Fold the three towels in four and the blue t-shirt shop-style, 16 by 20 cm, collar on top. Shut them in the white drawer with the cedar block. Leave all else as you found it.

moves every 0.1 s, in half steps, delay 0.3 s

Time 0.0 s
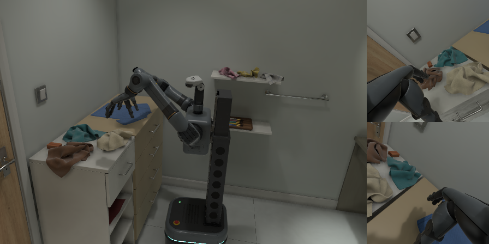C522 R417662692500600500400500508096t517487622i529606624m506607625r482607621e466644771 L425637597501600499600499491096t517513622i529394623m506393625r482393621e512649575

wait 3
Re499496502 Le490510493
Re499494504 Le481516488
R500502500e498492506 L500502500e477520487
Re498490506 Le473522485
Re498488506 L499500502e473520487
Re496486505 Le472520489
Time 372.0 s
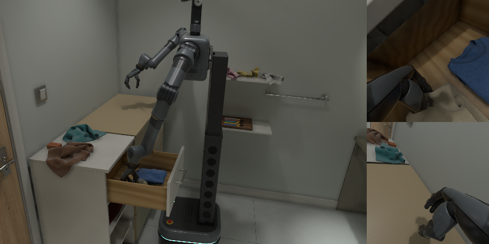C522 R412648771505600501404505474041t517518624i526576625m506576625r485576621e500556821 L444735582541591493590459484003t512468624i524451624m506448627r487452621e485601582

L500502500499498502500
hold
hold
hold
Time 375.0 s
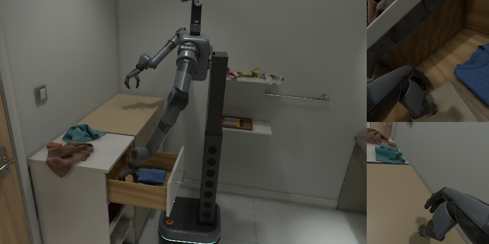C522 R412648771505600501404505474041t517518624i526576625m506576625r485576621e500556821 L439735583524597496596476483042t517483624i526424625m506424624r485424621e498608584

L501470498501500509500
L501466496
L505466497
L506466500
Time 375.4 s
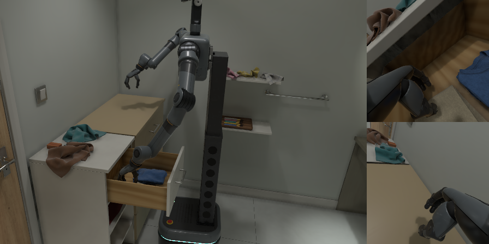C522 R412648771505600501404505474041t517518624i526576625m506576625r485576621e500556821 L438731583514599498597486483042t517483624i526424625m506424624r485424621e506609583

L507466498
L509468499501502498500
L513470498500504494500
L517472499498506493500
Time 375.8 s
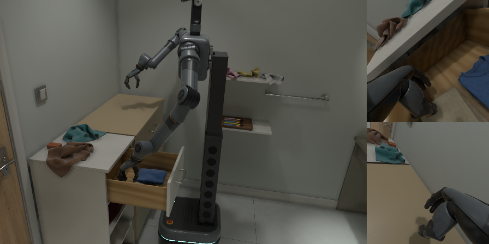C522 R412648771505600501404505474041t517518624i526576625m506576625r485576621e500556821 L439723583514599498598486483042t517483624i526424625m506424624r485424621e511604580

L520474498498508493500
L524476497499506491500
L522478496499506491500
L521482498500506494500
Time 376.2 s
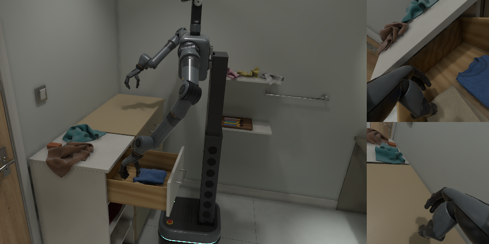C522 R412648771505600501404505474041t517518624i526576625m506576625r485576621e500556821 L441717582516599496597483480042t517483624i526424625m506424624r485424621e512597575

L517486499499504496500
L513492500
L504494499501502498500
hold
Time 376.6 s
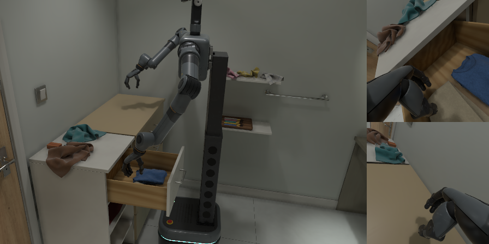C522 R412648771505600501404505474041t517518624i526576625m506576625r485576621e500556821 L446712582522597494594478476042t517483624i526424625m506424624r485424621e510589571

hold
hold
L500500500
hold
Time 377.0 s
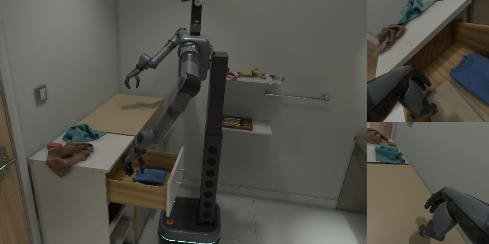C522 R412648771505600501404505474041t517518624i526576625m506576625r485576621e500556821 L448711582523597494594476475042t517483624i526424625m506424624r485424621e510586570

L503500503500502500500t500506500i501494500m500494500r499494500
L506500506502510501500t500511500i501489500m500489500r499489500
L512500508504518501500t500516500i501484500m500484500r499484500
L515500511506524502500t500518500i502483500m500483500r498483500
L518502516506530500500t500518499i502483499m500482500r499486500
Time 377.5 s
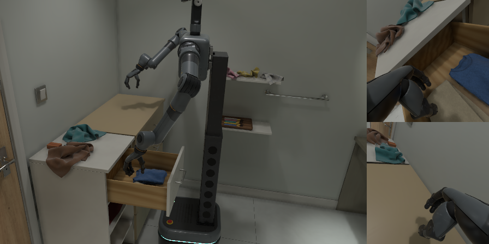C522 R412648771505600501404505474041t517518624i526576625m506576625r485576621e500556821 L448711582523597494593476473048t517485624i526421625m506421624r485421621e510586570

L521502515506534500500t500514498i501487498m500485500r499488500
L522502515508536502500
L523502513508536502500r499494500
L523502513508534500500
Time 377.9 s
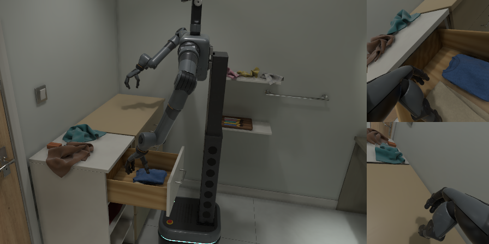C522 R412648771505600501404505474041t517518624i526576625m506576625r485576621e500556821 L451711584521598494588478457087t517505624i528402625m506402624r483403621e506583569

L522502515508534500500i500499500
L521504515508536500500
L521504513507536498500
L519506512507534496500
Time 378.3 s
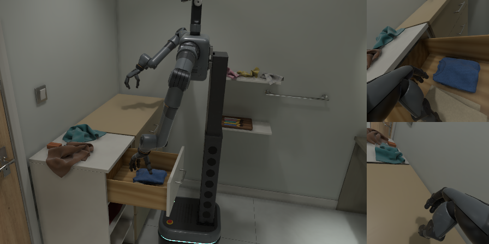C522 R412648771505600501404505474041t517518624i526576625m506576625r485576621e500556821 L457712588518598494571483432096t517512622i529394623m506393624r482393621e499580569

L519508512509534492500
L519510512507534490500
L519512512507534490500
L519514512507534490500
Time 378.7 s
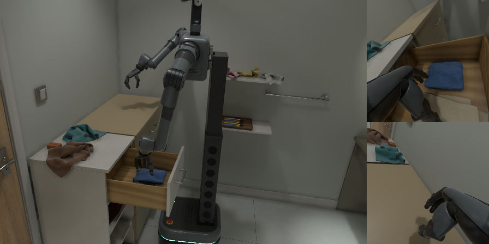C522 R412648771505600501404505474041t517518624i526576625m506576625r485576621e500556821 L461713591517598495552486416096t517512622i529393623m506393624r482393621e493581570

L517518512507534490500
L518520510507534492500
L518520510507534492500
L518522510507534490500
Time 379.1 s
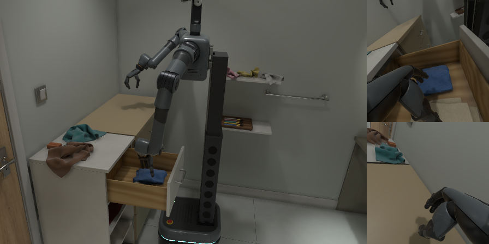C522 R412648771505600501404505474041t517518624i526576625m506576625r485576621e500556821 L466716593524597495524489404096t517513622i529394623m506393624r482393621e486584573

L520524510507534490500
L517524512507532492500
L514522509505528491500
L511516505504522493500
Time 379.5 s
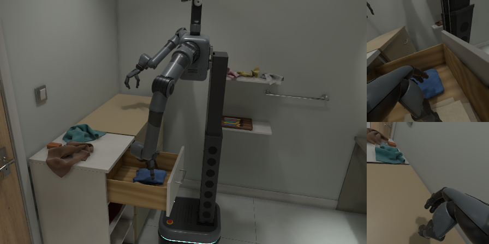C522 R412648771505600501404505474041t517518624i526576625m506576625r485576621e500556821 L470720596529596494498494400096t517513622i529394623m506393624r482393621e480591578

L509512505503516497500
L505508504501510498500
L502504501501504498500
hold
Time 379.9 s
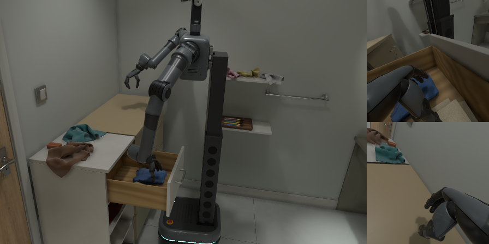C522 R412648771505600501404505474041t517518624i526576625m506576625r485576621e500556821 L473724597532594492480499402096t517513622i529394623m506393624r482393621e476598584

L502500501500500500500
hold
L500500500
hold
hold
